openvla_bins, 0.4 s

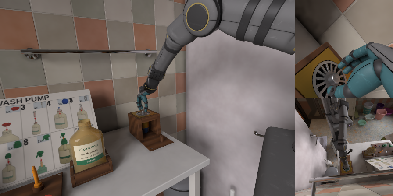R -23 56 724, 4 97 25, -57 -18 80, 36, tips 13 13 104, 18 61 106, 3 62 106. Base. Camera 338, -7 -98 -20

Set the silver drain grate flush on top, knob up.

145 99 94 128 128 128 115 128 132 128 127 128 127 128 128 128 128 128 128
